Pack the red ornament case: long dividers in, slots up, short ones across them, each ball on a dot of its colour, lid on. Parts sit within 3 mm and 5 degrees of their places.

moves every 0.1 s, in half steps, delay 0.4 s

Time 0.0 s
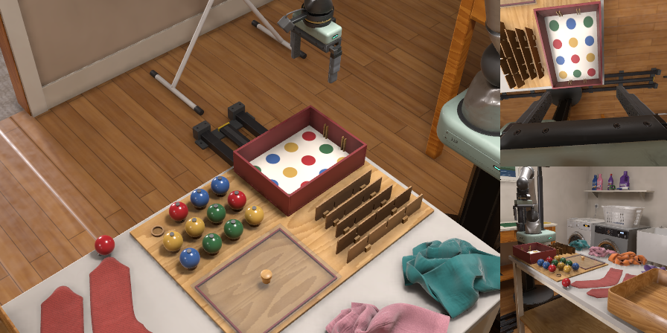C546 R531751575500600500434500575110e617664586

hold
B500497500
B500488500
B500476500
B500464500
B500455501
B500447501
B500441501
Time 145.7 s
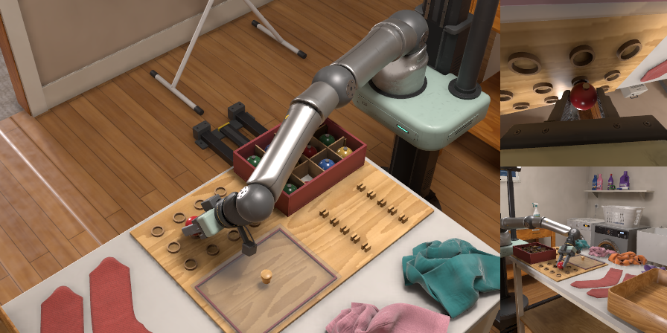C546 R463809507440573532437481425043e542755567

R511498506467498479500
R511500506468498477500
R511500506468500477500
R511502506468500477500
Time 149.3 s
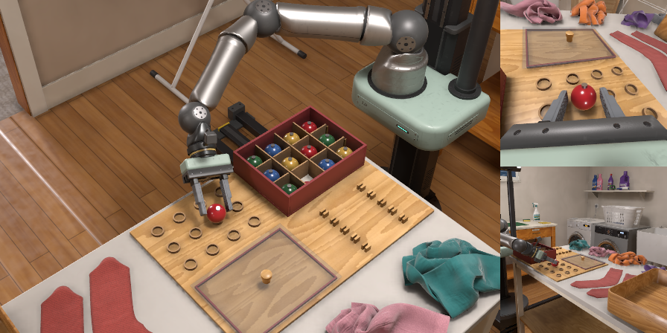C546 R477806516524551417411478461054e502760644

R499440497534514492500
R498450499532516492500
R498460499532518492500
R498466499532518493500
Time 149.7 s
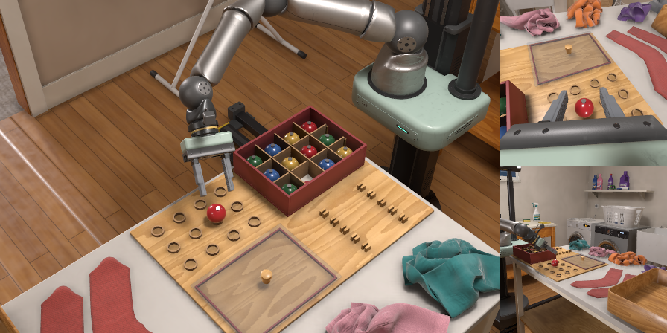C546 R477789516521565427407491465054e507740638

R500470500531518495500
R498474499533520496500
R498476499532520498500
R498480499530520499500
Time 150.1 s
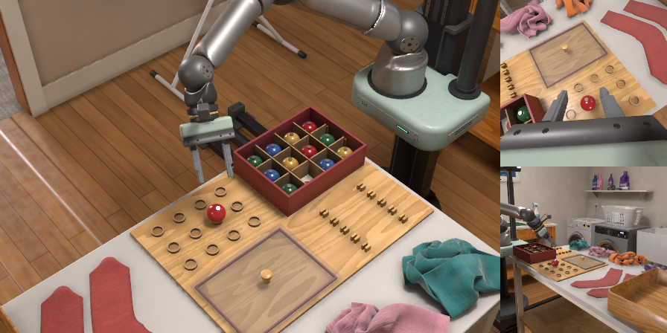C546 R477779516517580442403504478054e515727627

R497484501530522499500
R498490499532522500500
R498496499531522502500
R497504501528522503500
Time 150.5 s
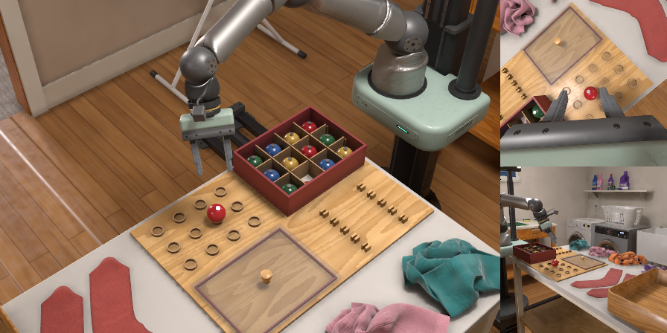C546 R477774516511591460401510495054e521722614

R497514501528522503500
R497530501528522505500
R498552499527522507500
R499570502522516505500
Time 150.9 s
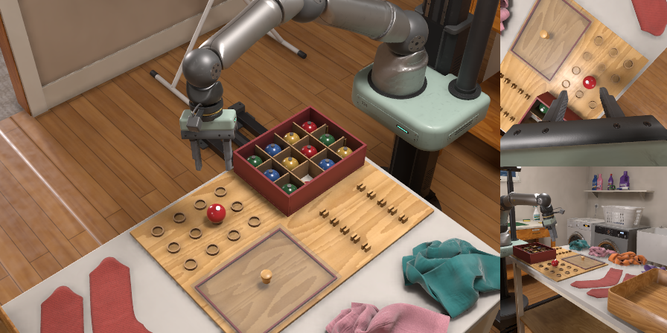C546 R476773516506598481401508514054e527725600

R500586500
R500578500502502501500
R500558500
R500532500
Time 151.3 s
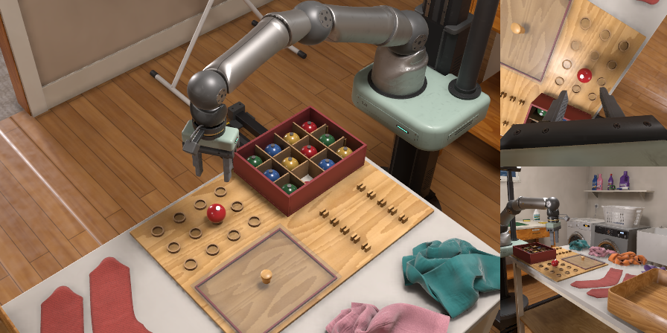C546 R476783516501600499405501530054e529732589

hold
R500502500
hold
hold
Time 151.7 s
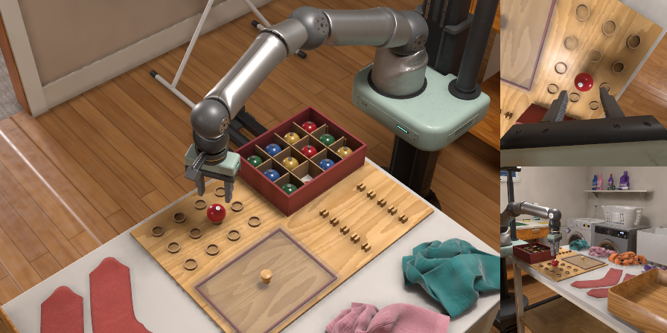C546 R476797516500600500405500531054e527734590

R500500500503498503466
R503500499508496507500
R508504496515494511500
R510506495522494516500
R508506494524494518500e522514463
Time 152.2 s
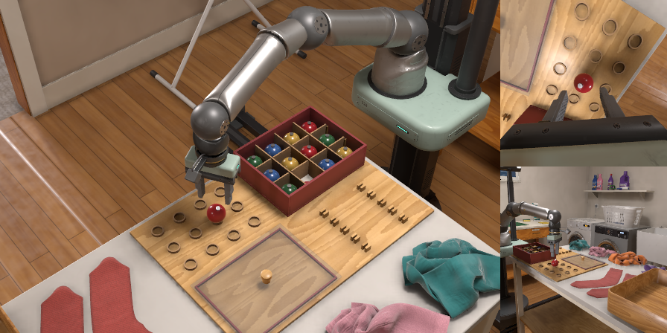C546 R476797516500600501405500531051e527734590

R508506494524494518500
R507506498518494514500
R506502496511496510500
hold
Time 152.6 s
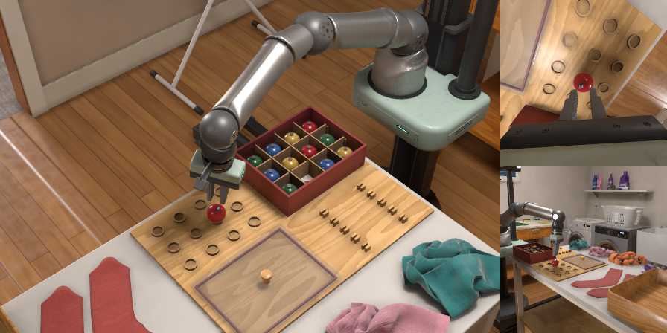C546 R477798516490599513404487526020e532736583

hold
hold
hold
R498512499
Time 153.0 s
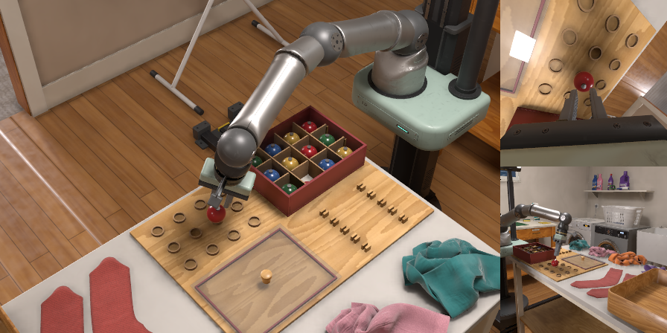C546 R478798515480595524405475520020e535737579

R496524501
R493530502
R493526502
R496514501
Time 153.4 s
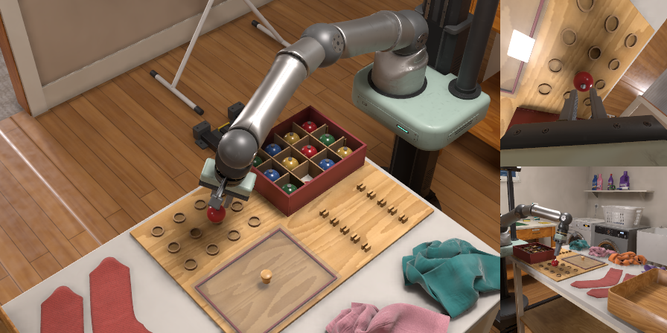C546 R478799515480595524405475521020e535738579

hold
hold
hold
R500500500500500500480
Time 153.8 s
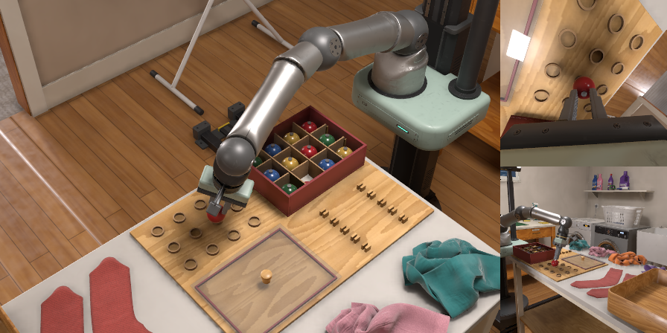C546 R477805515480595524405475520020e534740579

hold
hold
hold
R500498500
R502486501
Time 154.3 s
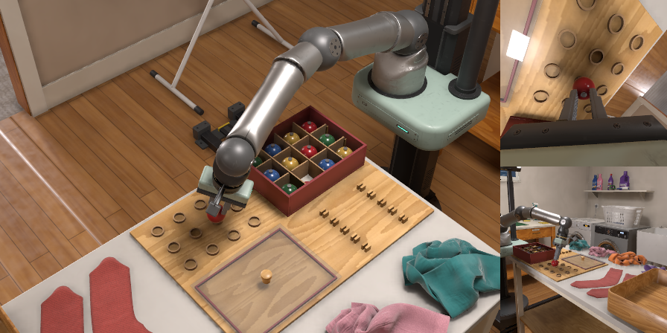C546 R477804515480595524405475521008e534740579

R506470502
R513444506
R523426512498504499500
R544428525495512496500
R566446536492518493500
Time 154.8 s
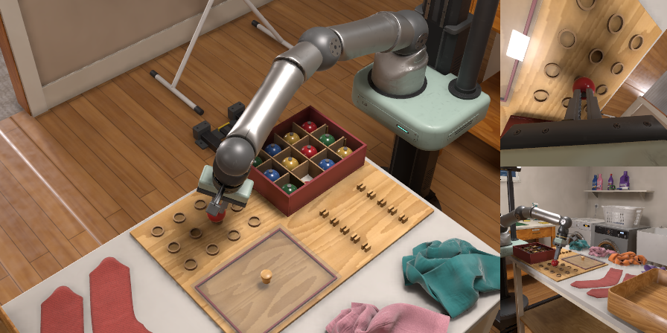C546 R477801515480595524405475521008e534738579

R583470544489522490500e511410575
R594490547487526489500e514416578
R595500550487528489500
R596500548486528491500
